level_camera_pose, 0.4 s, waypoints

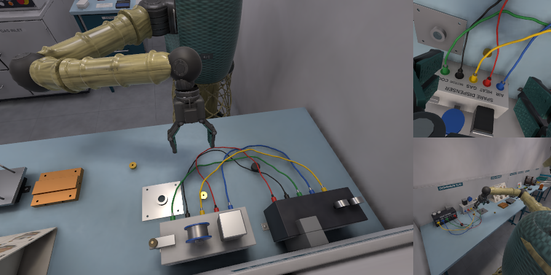R -27 493 312, 8 89 -45, 98 1 19, 100. Base. Camera 692, 3 82 57, 100 -3 0
R493623328508589455598501519100 B500500500

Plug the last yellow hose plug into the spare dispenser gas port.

done
